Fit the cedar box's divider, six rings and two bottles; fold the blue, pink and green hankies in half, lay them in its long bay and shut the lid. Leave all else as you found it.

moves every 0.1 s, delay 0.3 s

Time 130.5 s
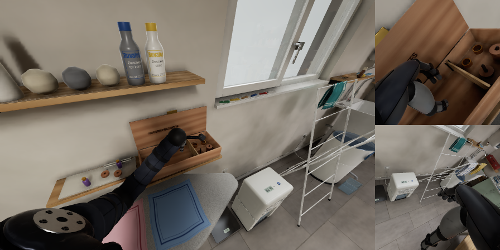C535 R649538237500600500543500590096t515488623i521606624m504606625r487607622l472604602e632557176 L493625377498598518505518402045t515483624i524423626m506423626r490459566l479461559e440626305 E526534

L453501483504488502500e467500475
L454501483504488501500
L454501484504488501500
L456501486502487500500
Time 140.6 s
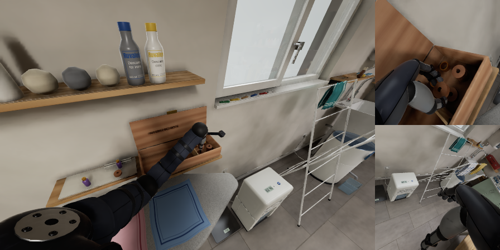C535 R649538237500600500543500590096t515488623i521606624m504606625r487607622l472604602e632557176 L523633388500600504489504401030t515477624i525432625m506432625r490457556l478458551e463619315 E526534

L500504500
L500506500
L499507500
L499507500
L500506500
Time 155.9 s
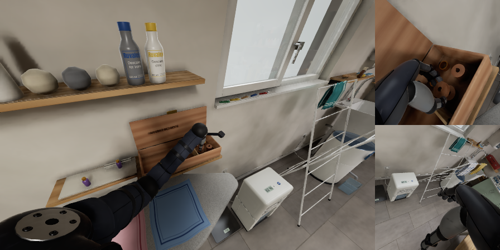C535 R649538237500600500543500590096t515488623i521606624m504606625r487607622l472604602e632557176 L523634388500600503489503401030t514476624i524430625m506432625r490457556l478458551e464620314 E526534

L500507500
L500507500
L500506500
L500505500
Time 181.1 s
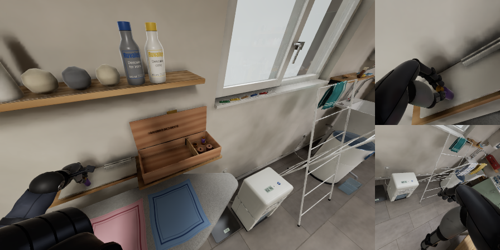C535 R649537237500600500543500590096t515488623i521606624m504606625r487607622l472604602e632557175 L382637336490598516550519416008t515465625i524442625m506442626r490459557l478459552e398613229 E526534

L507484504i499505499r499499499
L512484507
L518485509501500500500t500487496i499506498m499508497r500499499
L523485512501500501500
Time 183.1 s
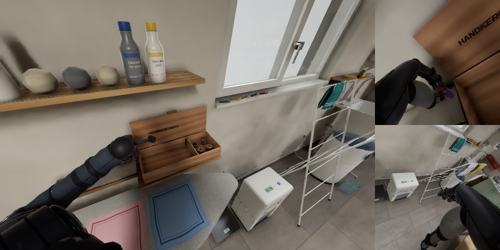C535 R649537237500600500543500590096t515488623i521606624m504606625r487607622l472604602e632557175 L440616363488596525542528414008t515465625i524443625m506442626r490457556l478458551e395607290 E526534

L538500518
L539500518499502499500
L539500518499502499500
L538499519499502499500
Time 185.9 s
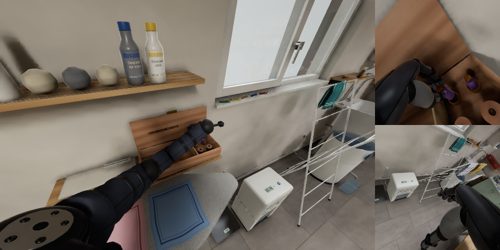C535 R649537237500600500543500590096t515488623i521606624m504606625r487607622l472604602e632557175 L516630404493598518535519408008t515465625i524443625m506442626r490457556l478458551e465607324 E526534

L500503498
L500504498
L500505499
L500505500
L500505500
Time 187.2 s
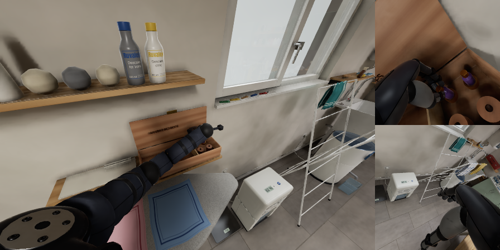C535 R649537237500600500543500590096t515488623i521606624m504606625r487607622l472604602e632557175 L516636403493598518535519408008t515465625i524443625m506442626r490457556l478458551e465610323 E526534

hold
hold
hold
L499502500
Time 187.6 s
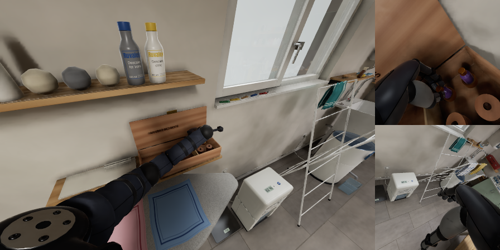C535 R649537237500600500543500590096t515488623i521606624m504606625r487607622l472604602e632557176 L516637403493598518535519408008t515465625i524443625m506442626r490457556l478458551e465610322 E526534

hold
hold
L500501500
Lt500491497i499504498m500506497
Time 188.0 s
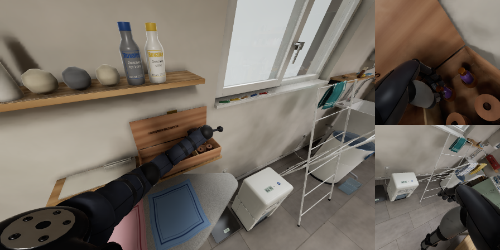C535 R649537237500600500543500590096t515488623i521606624m504606625r487607622l472604602e632557176 L516637403493598518535519408008t515465625i524443625m506442626r490457556l478458551e465610322 E526534

Lt500497499i500501499m500502499
Lt500501500i500499500m500499500
Lt500502500i500498500m500498500
Lt500503500i500497500m500497500
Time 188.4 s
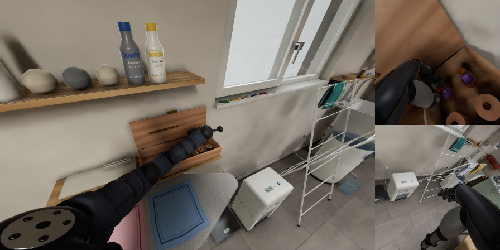C535 R649537237500600500543500590096t515488623i521606624m504606625r487607622l472604602e632557176 L516637403493598518535519408008t515465624i524442625m506442626r490457556l478458551e465610322 E526534

Lt500504500i500496500m500496500
Lt500504500i500495501m500495500r500500503l501502502
Lr500501504l500501503
Lm500498499r500502507l500502505
Lr500501504
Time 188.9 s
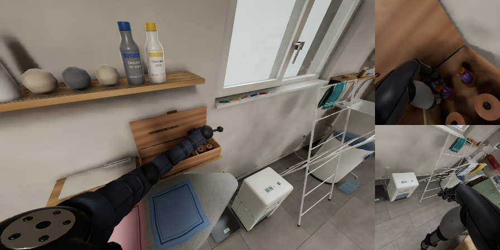C535 R649537237500600500543500590096t515488623i521606624m504606625r487607622l472604602e632557175 L516638403493598518535519408017t515469625i524438625m506437626r490457556l478458551e465610322 E526534

Lr500500504l500500502
Lr500500502l501500502
Lr500500502
Lr500500502l500500502
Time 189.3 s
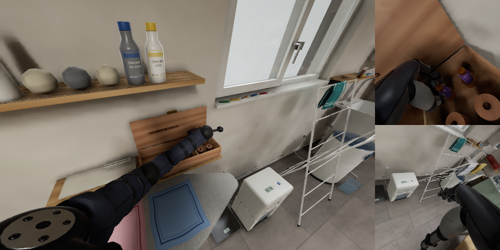C535 R649537237500600500543500590096t515488623i521606624m504606625r487607622l472604602e632557175 L516638403493598518535519408021t515471625i524435626m506435625r490459562l478461556e465610322 E526534

Ll500500502
R500499500 L500499500r500501501
R500495500e500495500 L500494500e499494501
R499487500e501488501 L499486500e499486501
R499479500e499479499 L499479500e499480500
R499476500e498474497 L500477499e500478500
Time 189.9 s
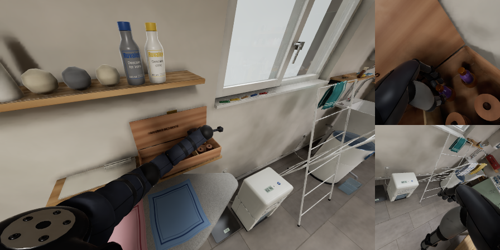C535 R649537237500600500543500590096t515488623i521606624m504606625r487607622l472604602e632557175 L516638403493598518535519408022t515471625i524435626m506435625r490459566l478460559e465610322 E526534

R500478500e499477499 L500479499e500479500
R500483500e503487506 L500484500e500481499
R500492500e503495506 L500492500
Re501499502
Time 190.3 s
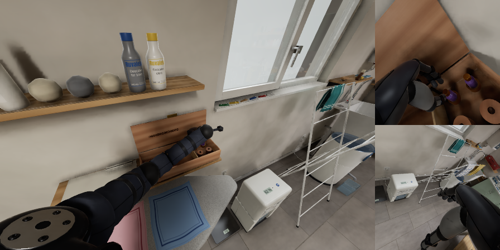C535 R649537237500600500543500590096t515488623i521606624m504606625r487607622l472604602e631555174 L516637403493598518535519408022t515471625i524435626m506435625r490460566l479460560e465610323 E526534

hold
hold
L499499500
hold
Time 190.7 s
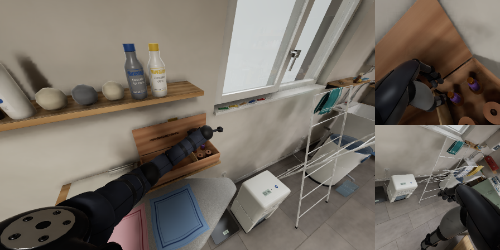C535 R649538237500600500543500590096t515488623i521606624m504606625r487607622l472604602e632557175 L516638403493598518535519408022t515471625i524435626m506435625r490460566l479460560e464610322 E526534

R500499500
Ri501500500m501500500r500484501l500495502
Ri502500500r500456492l502471507
Ri502500500m502500500r502439465l506443491
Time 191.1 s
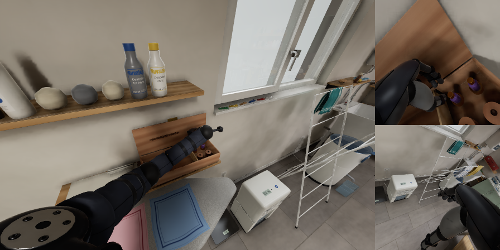C535 R649537237500600500543500590096t515488623i521606624m504606625r487607622l472604602e632557175 L516637403493598518535519408022t515471625i524435626m506435625r490460566l479460560e465610322 E526534

Rr503454448l507443463
Rl504469455
R500500500r501497482l500493469
Rl500500490
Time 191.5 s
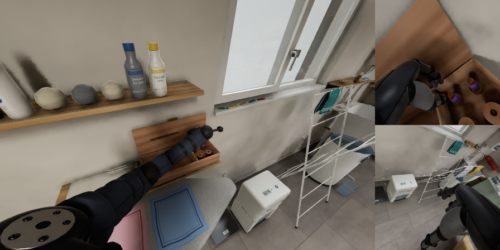C535 R649537237500600500544500590096t515488623i523605624m506606625r489548599l476556602e632557175 L516637403493598518535519408022t515471625i524435626m506435625r490460566l479460560e465610322 E526534

Rt500501500i500499500m500499500r500501496l501501495
R498504502 L500499498500501500500
R496509505501499499500i500498501m500498500e503513507 L501497494501502500500t500501500i500499500m500499500e497501500
R495515508503498499500t500502501m500497500r500500499e503520507 L502496491501503501500e494504497
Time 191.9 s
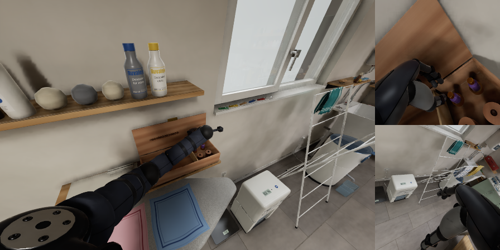C535 R649537237500600500543500590096t515488623i523606624m506606625r490539570l478538562e632557175 L516637403493598518535519408022t515471625i524435626m506435625r490460566l479460560e465610322 E526534

R493521510503498499500t500504501i501497501m500498500e503528510 L503495488501505501500
R491525513503498498500t500506502e502533511 L505495484501506500500t500502500i500498500m500498500
R489529517503497498500t500512502i500495501m500496500r500500498l500500499e499533508 L506496480501507500500t500501500i500499500m500499500
R487533519503497499500t500503500i500496500m500495500r500500499l500500501e496531504 L505497478501509500500t500503500i500498500m500498500
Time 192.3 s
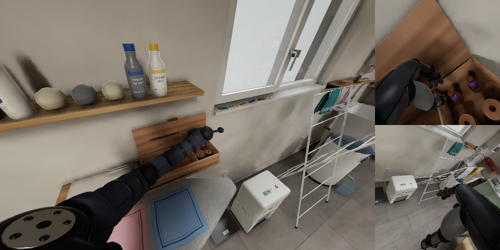C535 R648541239501600502542498591096t515489623i523604625m506604625r490540567l479539559e633562178 L516637401493598519532520408023t515472625i524434626m506434625r490460566l479460560e463611322 E526534

R487534521502497500500t500501500i500499500m500498500l500500501e494526497 L505499476500510500500t500501500m500499500
R486535522502497500500t500511501i500494501m500493501r500501499l500500499e492523494 L505499475499510500500t501502500i500497500m500498500
R486535522502497499500t500502499i500497499m500495500r500500501l500499500 L506500475499510500500i500499500m500499500
R487535522502497499500i500498499l500500501 L506500475500510500500t500503500i500498500m500498500
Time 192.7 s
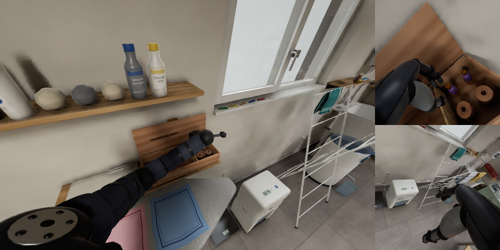C535 R643556247503600507538492592085t515498625i524598626m506599625r490540565l479539559e632579181 L519635392496597522520522405027t514474625i524432626m506432625r490460566l479460560e457616319 E526534

R487535523502497500500t500497499i500500499m500497500l500500501 L506500475500510500500t500501500i500499500m500499500
R487535523502497500500t500503500i500498500m500497500 L506501475499510500500t500502500i500498500m500498500
R487535523502497499500t500515501i500492501m500492500r500500498l500500498 L506501475499511500500t500501500m500499500
R486535522501497499500t500503500i500495500m500496500r499500500l501500500 L506500475499511500500t500503500i500498500m500497500
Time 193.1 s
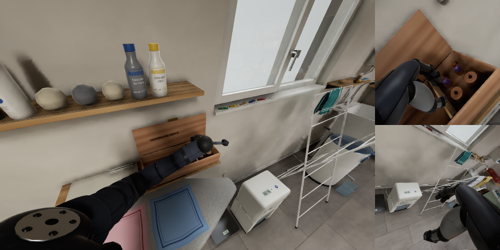C535 R638569256504599509534490593078t515502625i524594625m506594625r490540566l479539560e629587181 L522635382498598522507522403030t515476625i524431626m506431625r490460566l479460560e453618316 E526534

R486535521501497500500t500507500i500495500m500496500r500500499l500500499 L506501474499510500500t500501500i500499500m500499500
R484535519502497500500t500495499i500502500m500499500r500500501l500500501 L506504473499509500500t500502500i500498500m500498500
R481535516501497500500t500501500i500499500m500497500 L507507472498508501500t500501500i499499500
R479535513500496500500t500510499i500493500m500493499r500501498l501500498 L507510470498507501500t500502500e495505494
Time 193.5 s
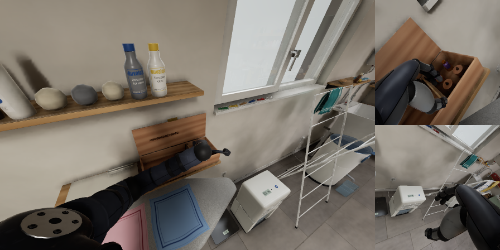C535 R631587267504599512530488595064t515509625i524588626m506588626r490540565l479539559e624598181 L525635369502598521489521403035t515478625i524428626m506428625r490460566l479460560e448621312 E526534

R477535511499495500500t500502500i500497500m500498500r500501500l501500500 L507512468498507500500t500501500i500499500
R476535511499495500500i500498500r500500501 L506513469498506501500t500501500m500499500
R476535511499496500500t500496500i500499500m500501500l500500501 L507513469498506501500
R477535510500496500500t500499500 L507513468497507501500
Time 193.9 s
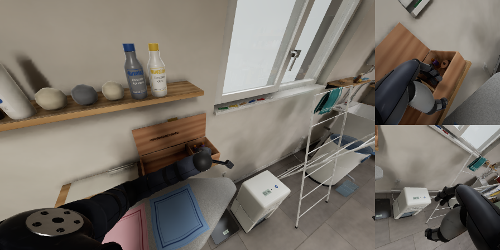C535 R623602274503599512524487596055t515514625i524584626m506583625r490540565l479539558e619606181 L528638356504598519478519404038t515480625i523427626m506427625r490460566l479460560e445624309 E526534

R477535510500496500500t500501500i500499500m500498500 L507513468497507501500t500501500i500499500
R476535511499495500500t500504500i500499500 L507513468498506501500
R476535511499495500500t500500499 L507513469498506500500m500499500
R477535511499496500500t500504500i500498500m500498500 L507514469498507500500
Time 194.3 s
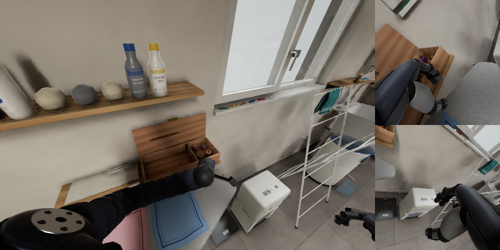C535 R614616278502599511519489598058t515511625i524583626m506584625r490540566l479539559e615611180 L530643344504599515469516406039t515480624i524426626m506426625r490460566l479460560e445627305 E526534

R476535511499496501500t501514498i500492499m500492498r500500498l500500498 L507514468498507501500t500501500e500505491
R476535511499496501500t500502500i500497500m500497500r499500500l500500501 L507513468498506501500e501505492
R477535510500495500500t500508499i500496499m500495499r500500499l500500499 L507513469497506501500i500499500
R478534510500495500500t499495501i500501500m500501501r500500501l500500501 L507512470497506501500m500499500
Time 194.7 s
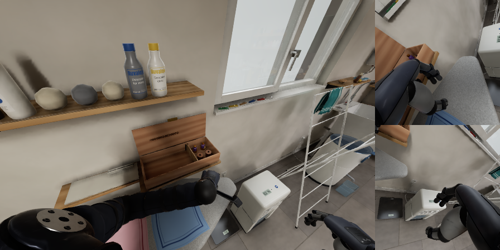C535 R602633283502600509511491599052t515514624i524581626m506581625r490540566l479539559e608619182 L534650329505599512459513410041t515481624i524425626m506425625r490460566l479460560e444631299 E526534

R478532509499496500500t500498501i500499500m500500501 L507512470498506501500
R480529508499497500500 L506511474499505500500
R484524507500497500500m500499500 L504509479499505500500t500501500
R487519506500497500500 L503507483498504500500
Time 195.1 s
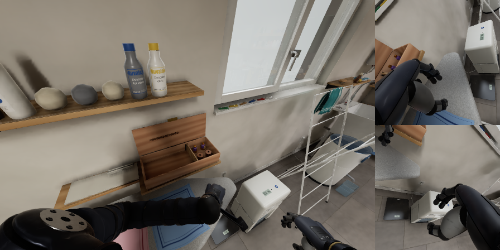C535 R592649288500600508504492600043t515519624i524577625m506577625r490540566l478539559e601625184 L537656315504600508451509414042t515481624i524424626m506424625r490460566l479460560e445633295 E526534

R490514504 L503505487
R495508503 L502503493499501500500
L501501497
hold
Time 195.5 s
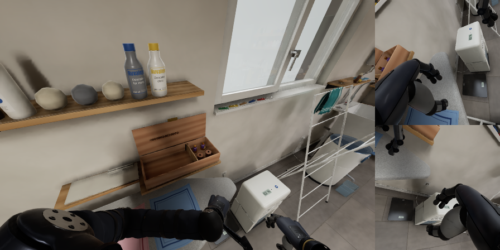C535 R586658290500600507500493600044t515517625i524576625m506576625r490540566l478539560e597628185 L539659307504600506445507417043t514482624i524424626m506424625r490460566l479460560e446635292 E526534

hold
hold
B500500504
B500500513
B500500526
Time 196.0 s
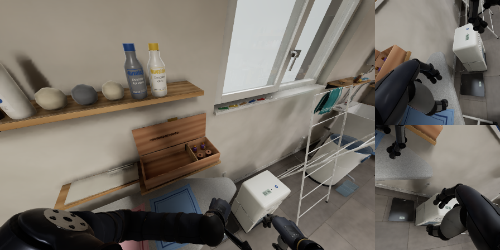C535 R585660291500600507500493600044t515517625i524576625m506576625r490540566l478539560e596629186 L539660305504600505445507417043t514482624i524424626m506424625r490460566l479460560e446635291 E526534

R499500501 L499500501 B500500538
L498500501 B500500549
R498500501499499500500 B500500558
B500500565
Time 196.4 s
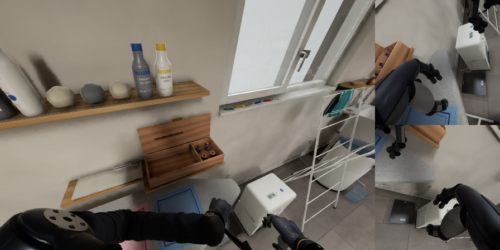C535 R585660291500600507500493600044t515517625i524576625m506576625r490540566l478539560e595629185 L539660305504600505445507417043t514482624i524424626m506424625r490460566l479460560e447635292 E526534

R500499500500500500500 B500500571
B500500575
R499500500 L499500500 B500500577
B500500576
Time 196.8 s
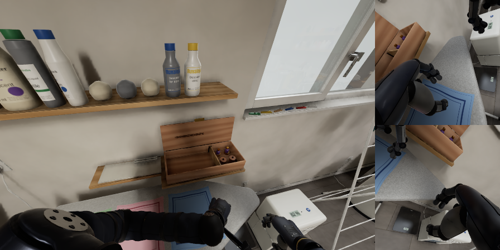C535 R585660291500600507499493600044t515517625i524576625m506576625r490540566l478539560e596629186 L539660305504600505445507417043t514482624i524424626m506424625r490460566l479460560e445635291 E526534

B500500574
B499500571
B499500565
B500500556
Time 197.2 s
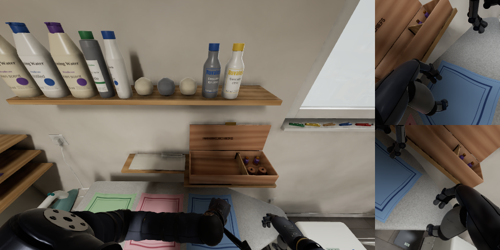C535 R584660291500600507499493600044t515517625i524576625m506576625r490540566l478539560e596629186 L539660305504600505445507417043t514482624i524424626m506424625r490460566l479460560e445635291 E526534

B500500547
R501500500 L501500500 B500500536
B500500525
R501500499 B500500512
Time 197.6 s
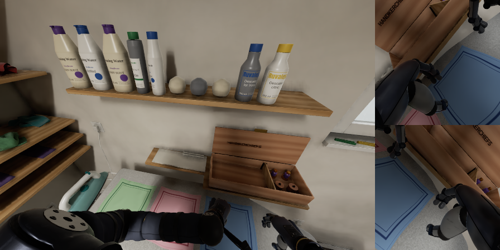C535 R585660291500600507499493600044t515517625i524576625m506576625r490540566l478539560e596629186 L539660305504600505445507417043t514482624i524424626m506424625r490460566l479460560e446635291 E526534

R501500498 L501500499
hold
hold
hold
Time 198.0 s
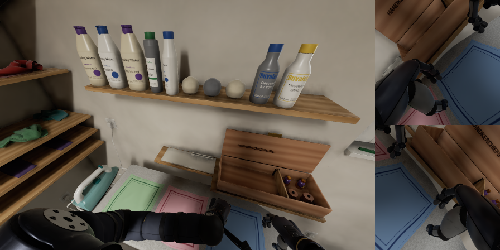C535 R585660291500600507499493600044t515517625i524576625m506576625r490540566l478539560e596629186 L539660305504600505445507417043t514482624i524424626m506424625r490460566l479460560e446635291 E526534

L500500501
hold
hold
hold
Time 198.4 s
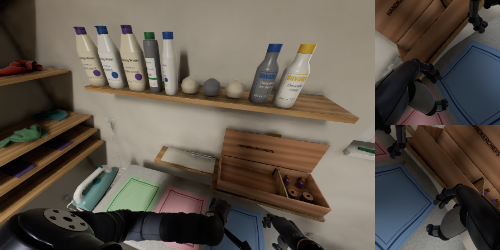C535 R585660291500600507499493600044t515517625i524576625m506576625r490540566l478539560e596629186 L539660305504600505445507417043t514482624i524424626m506424625r490460566l479460560e446635291 E526534

E489508
E465528
E435551
E414567
E412568
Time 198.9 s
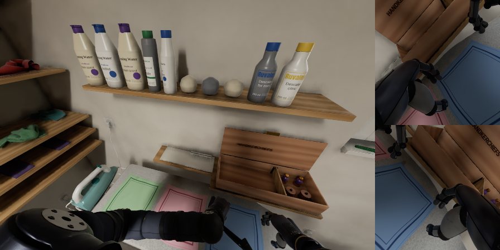C537 R582659295500600507495493600044t515517625i524576625m506576625r490540566l478539560e598628190 L536659306504600506448507415043t514482624i524424626m506424625r490460566l479460560e443634289 E523536

E434551
hold
hold
hold
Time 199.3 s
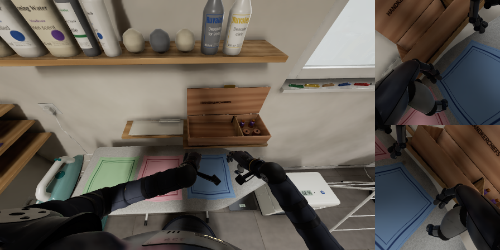C553 R555654320497600506461493592044t515517625i524576625m506576625r490540566l478539560e605623227 L507654315502600507480507402043t514482624i524424626m506424625r490460566l479460560e426629267 E503552

hold
hold
hold
R500501500 L500501500
R498505500 L499506501
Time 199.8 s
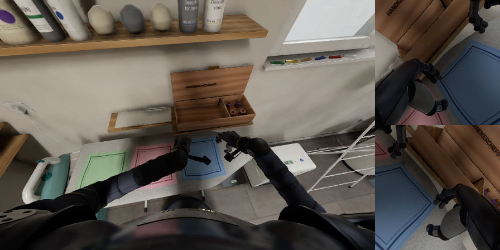C555 R550653323497600506457493590044t515517625i524576625m506576625r490540566l478539560e605622233 L503653316501600507486507401043t514482624i524424626m506424625r490460566l479460560e424628263 E500554

R496511500499500500500 L497511501499501500500
R494517501 L496517502
R492520502499500499500 L496520503499501500500
R493522501 L496521503499501500500
R494521501499500499500 L497521502499501500500
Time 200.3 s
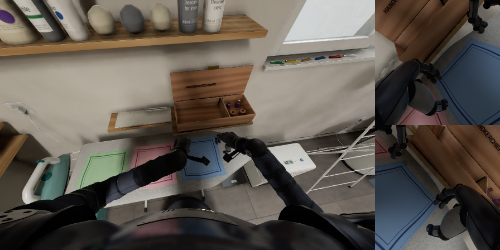C555 R548657323497600505457494590044t515517625i524576625m506576625r490540566l478539560e603623233 L502657316501600506485506401043t514482624i524424626m506424625r490460566l479460560e423628262 E500554

R495520501 L497520501499501500500
R496518501 L498518501
R497516500 L499516501500501500500
R499515500 L499515501e498499501
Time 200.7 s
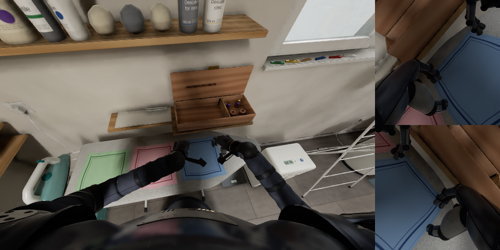C555 R546665323499600504457496590044t515517625i524576625m506576625r490540566l478539560e600625233 L501665317501600504483504402043t514482624i524424626m506424625r490460566l479460560e421628260 E500554

R499514500499500500500 L499514500
R499513500 L500513500
R500511500500500500500 L500512500
R500510499 L500509500
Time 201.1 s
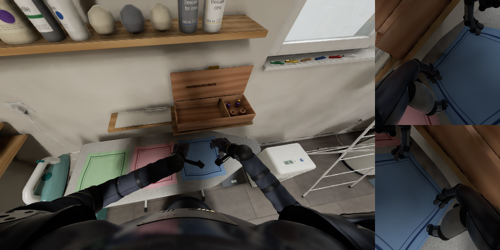C555 R545673324499600503457496590044t515517625i524576625m506576625r490540566l478539560e598626232 L500673318501600504482504402043t514482624i524424626m506424625r490460566l479460560e420628260 E500554

R500508499 L500508499
R500506500 L501507499
R500505500 L500505500
R500504500 L500503501
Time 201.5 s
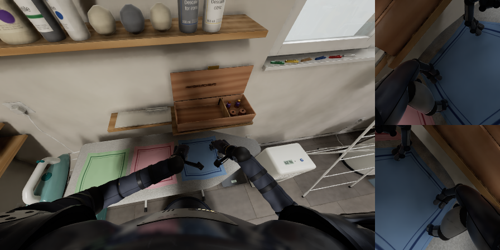C555 R545678324499600503456497590044t515517625i524576625m506576625r490540566l478539560e597627232 L500678318501600504482504402043t514482624i524424626m506424625r490460566l479460560e421628258 E500554

L500502500
hold
Lt501500500
hold
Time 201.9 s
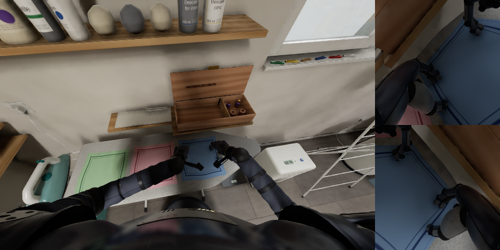C555 R545679324498600503457497590044t515517625i524576625m506576625r490540566l478539560e596627232 L500679318501600504482504402044t514482624i524424626m506424625r490460566l479460560e421628258 E500554

Rt500500499
R500501500 L500501500
R500502500 L500502500
R500502500 L500503500t502501500
R500503500t500500501
hold
L500503501
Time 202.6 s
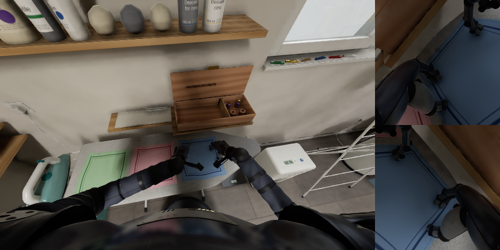C555 R545680324499600503457497590044t515518624i524576625m506576625r490540566l478539560e596627232 L500679318501600504482504402043t514482624i524424626m506424625r490460566l479460560e421629258 E500554

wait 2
R500503500t500501500 Li500502499
R500502500t501509499i500496500m500496499r500500499l501500499 L500502500t501495500i500504499m500502499l500500499
Rt501517497i499492499m500492498r500500497l501500497 Lt501489499i499507499m500506499r500500498l500500498
Rt502523495i499489498m500490497 Lt502481497i499509499m500509498r500500497l501500497
R500501501t502518495i499490498m500491498r500500497l501500497 Lt502479495i499510498m500509498r500500497
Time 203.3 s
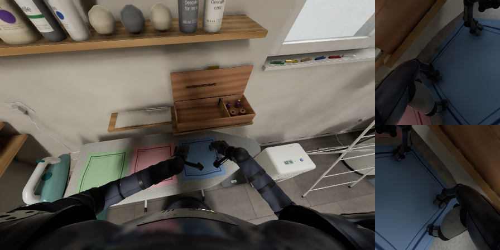C555 R545679324499600503456497590042t514518624i524575625m506575625r490540566l479539559e596627232 L500679318501600503482504402042t514482624i524426625m506424625r490460566l479460559e421628259 E500554

Rt501506499i500495500m500495500r500500497l501500497 Lt500506501i501496501m500498501r500500502l500500502
Rt499482504i501507502m500507503r500500502l500500503 Lr500500502l500500502
Ri501509502r500500502 L500499500
Rr500500502 Lt500510502i500497500r500500501l500500501
